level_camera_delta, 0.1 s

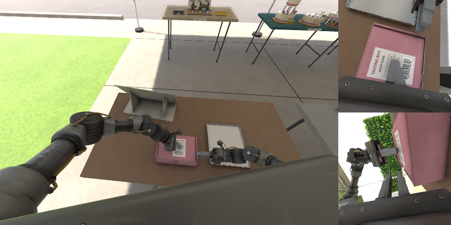R 169 713 221, -99 11 8, 11 99 -1, 14. L 63 736 277, 58 81 -5, -9 0 -100, 0. Base. Head -10 54. Camera 1615, 0 81 59, 100 0 0

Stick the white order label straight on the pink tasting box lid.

R500500500500500500500 L499507500500500500501 B500500500 E501500
